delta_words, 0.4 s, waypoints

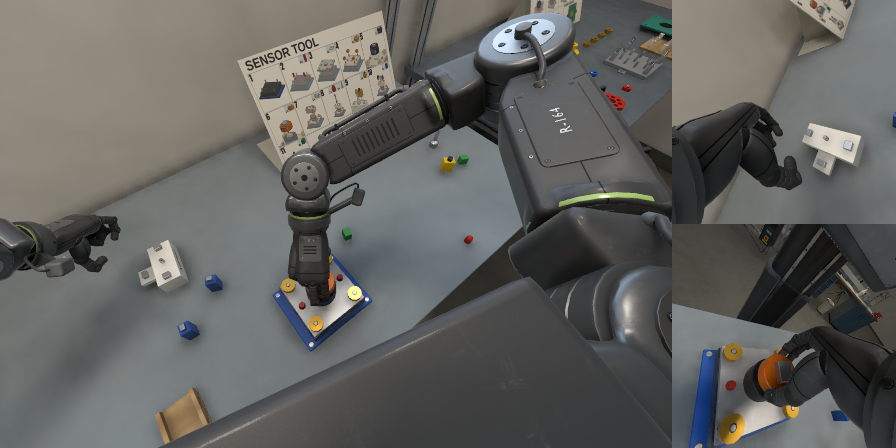R -26 480 186, 1 100 0, 1 0 -100, 45, tips 12 10 105, 20 67 105, 5 68 105, -9 35 47, -18 35 43. L -406 455 234, 0 100 0, -1 0 -100, 20, tips 14 -17 90, 14 -62 92, 5 -36 62, -8 -34 55, -18 -32 50. Base. Head -23 57. Camera 586, 0 84 54, 100 0 0

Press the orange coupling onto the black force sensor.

R down 3 close 14t502525495i499487498m500487497r500500500l501499501 L right 0 tipaway 0 open 1t500501501i501500500m500500500r500500500l501500499 B500500499
